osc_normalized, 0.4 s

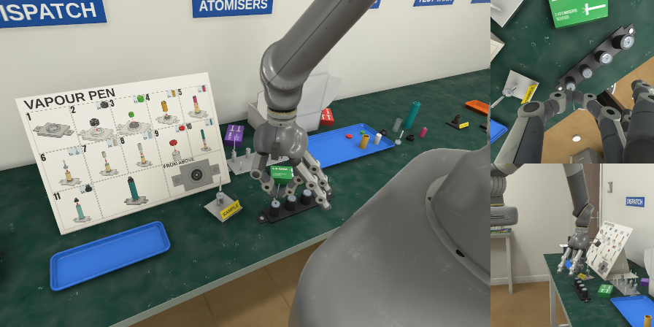R 411 -162 887, -11 1 -99, -85 -52 9, 0, tips 0 -11 176, 30 110 168, 0 9 178, -30 110 168. Camera 111 259 1354, 55 -56 -61, -68 -73 6

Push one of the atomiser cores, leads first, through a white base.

[0.002, 0.000, 0.014, 0.000, 0.000, 0.000, 1.00, 0.000, 0.000, 0.000, 0.000, 0.000, 0.000, 0.000, 0.000, 0.000, 0.000, 0.000, 0.000]
